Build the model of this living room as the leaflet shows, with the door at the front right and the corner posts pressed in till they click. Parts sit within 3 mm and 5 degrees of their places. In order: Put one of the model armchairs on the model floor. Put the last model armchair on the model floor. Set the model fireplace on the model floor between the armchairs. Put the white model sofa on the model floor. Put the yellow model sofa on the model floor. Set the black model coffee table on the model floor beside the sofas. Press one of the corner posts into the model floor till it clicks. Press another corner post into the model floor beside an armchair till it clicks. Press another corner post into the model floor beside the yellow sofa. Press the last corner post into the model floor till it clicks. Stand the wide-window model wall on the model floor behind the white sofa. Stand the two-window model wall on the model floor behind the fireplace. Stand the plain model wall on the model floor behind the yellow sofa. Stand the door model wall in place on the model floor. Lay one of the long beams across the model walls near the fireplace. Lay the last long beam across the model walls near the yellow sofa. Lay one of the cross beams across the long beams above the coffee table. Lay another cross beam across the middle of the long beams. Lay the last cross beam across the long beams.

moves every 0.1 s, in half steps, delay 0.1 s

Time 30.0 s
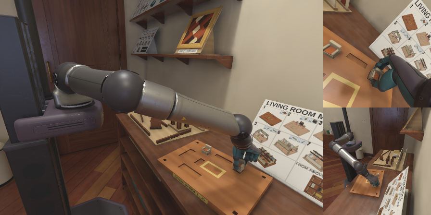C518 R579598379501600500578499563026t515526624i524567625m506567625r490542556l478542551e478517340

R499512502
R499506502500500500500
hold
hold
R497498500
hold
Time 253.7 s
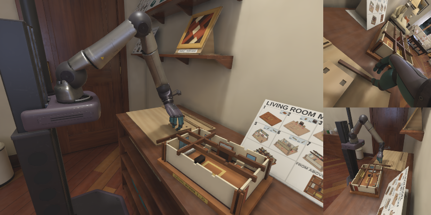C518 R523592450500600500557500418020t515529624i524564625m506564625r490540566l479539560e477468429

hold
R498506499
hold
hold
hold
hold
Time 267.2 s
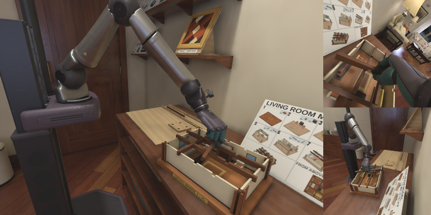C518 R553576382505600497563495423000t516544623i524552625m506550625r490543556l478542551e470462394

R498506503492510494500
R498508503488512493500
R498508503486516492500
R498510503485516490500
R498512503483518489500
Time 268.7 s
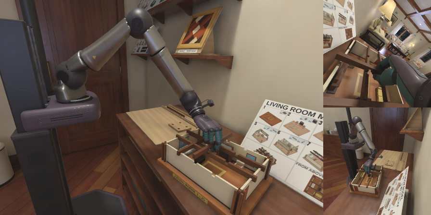C518 R553581382514595473541469414000t516544623i524552625m506550625r490543556l478542551e479470408

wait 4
R496500499502500501500
R496502499
R496504499
hold
R498506499
R498508499
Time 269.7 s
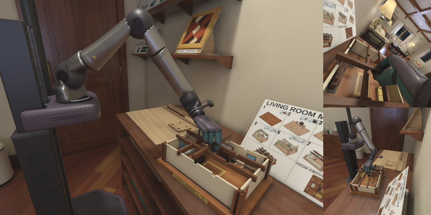C518 R553582382513595473542470414000t516544623i524552625m506550625r490543556l478542551e479471408

R498510499
R499512502
R499512502
R497514500
R498514499
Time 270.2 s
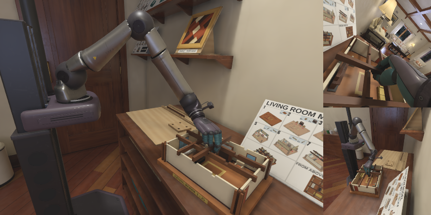C518 R553584382513595473542470414000t516544623i524552625m506550625r490543556l478542551e480472408

R498514499
R498512499
R497510500
R497506500
hold
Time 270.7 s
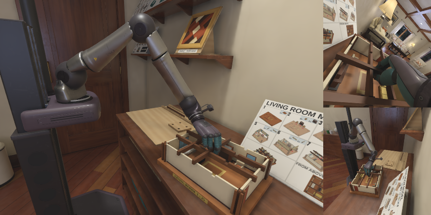C518 R553587382513595473542470414000t516544623i524552625m506550625r490543556l478542551e482474408

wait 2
Rt500508497i499496499m500497498
Rt500503499i500499499m500499499
Rt500499500i500501500m500501500
Rt500497500i500503500m500503500
Rt500490500i500509500m500511500r500499502l500499501
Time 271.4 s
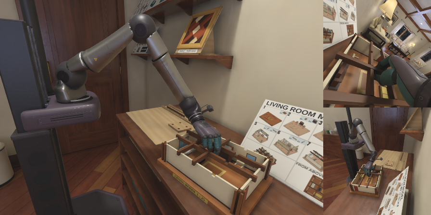C518 R553588382513595473542470414000t516543624i524552625m506551625r490543556l478542551e482475408

Rt499483500i500515500m500517500r501497503l500500503
Rt499485501r500498506l500499503
Ri499508501r500499504l501498505
Rt500496500m500503500r500500503l501499503
Rr500500502l500500503
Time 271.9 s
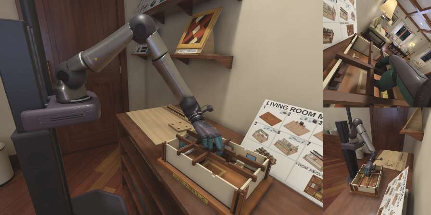C518 R553588382513595473542470414027t515526624i524568625m506568625r490540561l478540555e482475408

Rt500499500i500501500r500500502l500500502
Rr500500502
Rr500500502l501500501
Rr500500502l501500501
hold
Rl500499501
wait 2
R497494500
R497486500
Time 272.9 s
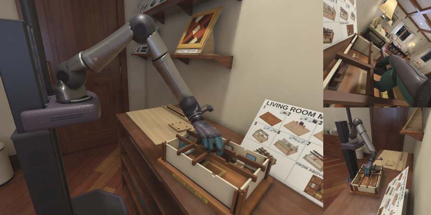C518 R553588382513595473542470414030t515524624i524570626m506569625r490540566l478539560e482475408

R498474499
R498464499
R500452500
R499444502
R499436502
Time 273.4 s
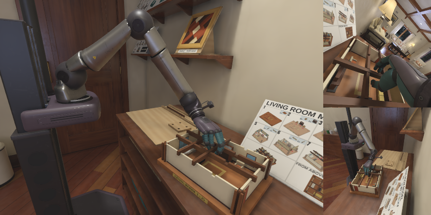C518 R553582382513595473542470414030t515524624i524570626m506569625r490540566l478539560e480471408

R497434500t500505500i500494500m500496501
R497442500
R497454500t500505500i500494500m500495500
R496470512502496501500i500498499m500498499
R496484528502492501500t501507499i500496499m500497499r500501499l500501499
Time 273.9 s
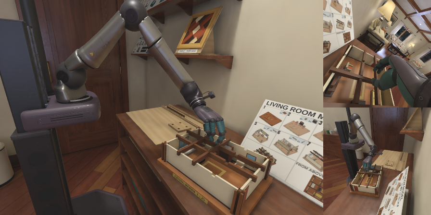C518 R553571382513595473542470414019t515529624i524563626m506564625r490540566l478539560e475464407

R491498559503484502500t500502500i500498500m500499500r500501500l501500500
R487508591503476502500t500505498i500497499m500497499r500500499l501500499
R483512619506468502500t499498500i500502500m500500501r500500501l500500501
R480516632506464502500
R480518642506460505500m500501501r500500501
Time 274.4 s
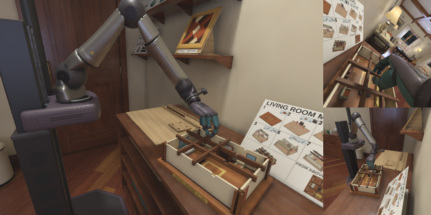C518 R551571397515596477554473420013t515533623i524561625m506562625r490540565l479539559e473461411

R480520645506460505500t500498501
R479518646506460505500e501500534
R479518646506460505500
R479518646505460507500
R479520646505460507500
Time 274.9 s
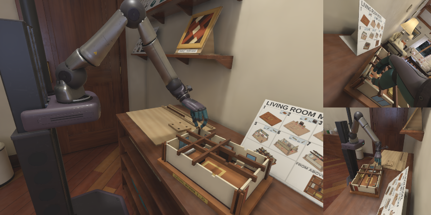C518 R547575426517597485574478437017t515531625i524563625m506563626r490540566l478539560e472460418

R480520645505460507500
R479520646505460507500
R480520645505460507500
R480518645503458505500
R480518645502458507500
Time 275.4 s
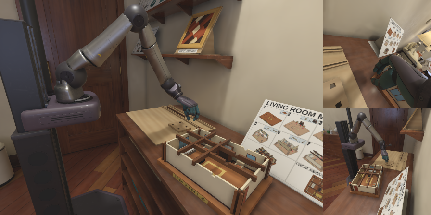C518 R544579452515598492588483456017t515531625i524563625m506563626r490540566l478539560e474463427

R482518646502460507500e515530542
R481520648504460508500
R482518646502460507500
R482518646502460507500
R482518646502460507500
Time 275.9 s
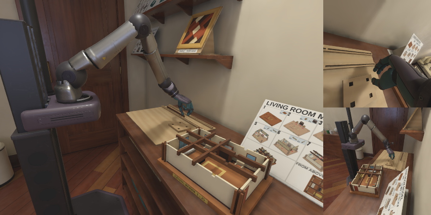C518 R540583484511599497598488485017t515531625i524563625m506563626r490540566l478539560e476468436

R482518646502460507500
R480520645502460507500
R480520645501460508500
R482518646499460507500
R483518644499460507500
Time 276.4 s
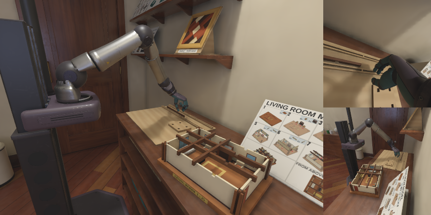C518 R536587511507600500599493509017t515531625i524563625m506563626r490540566l478539560e478477446

R482518643499460507500
R482520639501460506500
R483520632501464506500
R487520614499468504500
R488520593499474504500
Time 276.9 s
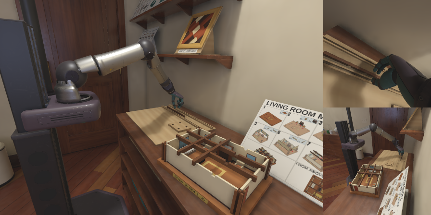C518 R532592542501600500593499537017t515531625i524563625m506563626r490540566l478539560e480491457

R492518562500482503500
R496518535
R498512516
R499508504500498500500
hold
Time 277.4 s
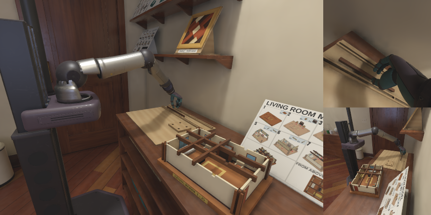C518 R531596552500600500589501547017t515531625i524563625m506563626r490540566l478539560e479502464

hold
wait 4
R499498494
hold
hold
hold
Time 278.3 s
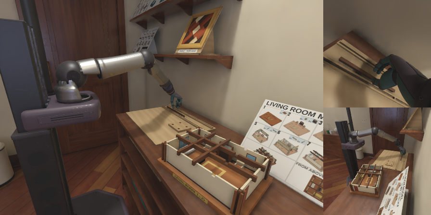C518 R531596552500600499588501547017t515531625i524563625m506563626r490540566l478539560e479502464

hold
R500504497501500498500
R500512497
R500522497501498498500
R500526497t500506500i500496501m500494500
R500524497
R500518497t500506500i500495500m500494500
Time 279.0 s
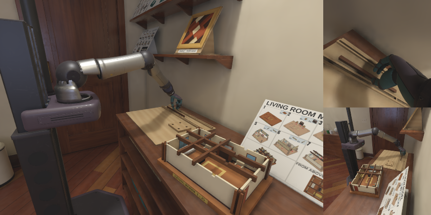C518 R531599552500600500588500547015t515532625i524562625m506562626r490540566l478539560e479504464

R500510497t500506500i500493500m500494500
Rt500505500i500494500m500494500
Rt500500499i500493499m500497499
R498502499t501505498i499498499l501500499
R503504500t501509497i499497498m500496497r500500498l501500498
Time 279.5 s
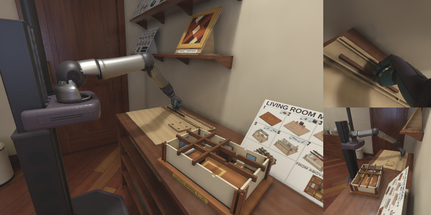C518 R532601552501600500588500548002t515538625i524555626m506554627r490540566l478539560e479505465

R508502503r500500497l501500497
R512502504r500500497
R513504506r500500498l500500498
R510506503t501501499i500502500m500501500l500500499
R504508501t500493501i500506501m500507501r500500502l500500502
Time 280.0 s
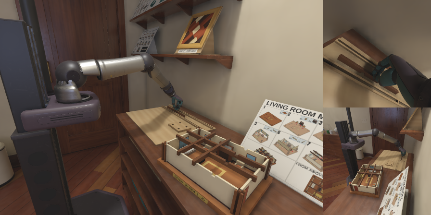C518 R533601553500600500588500548000t515542623i523552625m506552624r490540563l479539557e479507465

Rt500488502i501509501m500510501l500500502
Rt500489502i500508501m500509501
Rt500493500i500505500r500500502l500500502
Rt500497500
Rl500500501
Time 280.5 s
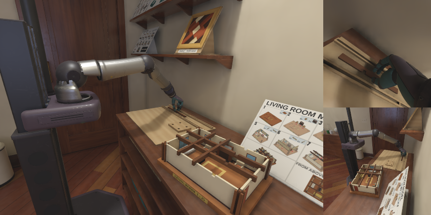C518 R534602554500600500588500548014t515533625i524562626m507562625r490540565l479539558e479509466

hold
hold
R500486497
R498476499502502501500
R498470499
R498472499
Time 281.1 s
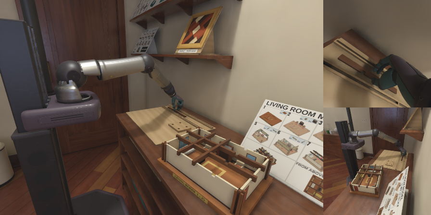C518 R534600554500600500588500547017t515531625i524563625m507563626r490540566l479539560e479508465

R498478499
hold
R498492499
hold
hold
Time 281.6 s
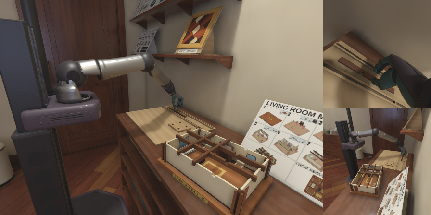C518 R534597554500600500588500547017t515531625i524563625m507563626r490540566l479539560e479506465

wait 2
Rt500496501i500506502m499496497
Rt499483502i498520503m499485485
Rt500468501i496533501m499482468
Rt500464498i493534497m500486459
Rt501473496i494523495m500496470
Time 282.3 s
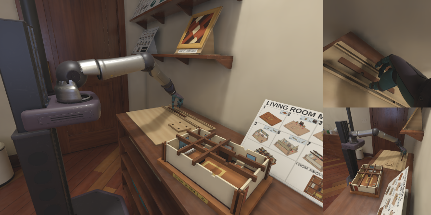C518 R534597554500600500588500547036t515515627i522583629m505548609r490540566l479539560e479506465

Ri495510497m501499485
Rm501499494
Ri499502499m501500495
hold
hold
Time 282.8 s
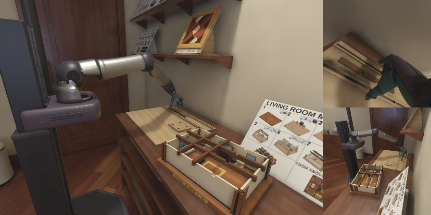C518 R534597554500600500588500547071t516488623i515605624m506543575r490540566l479539560e479506465

hold
Rt499517502i500482502
hold
Rt500514501i500485501
Rt500509500i500489500
Rt500510500i500489500
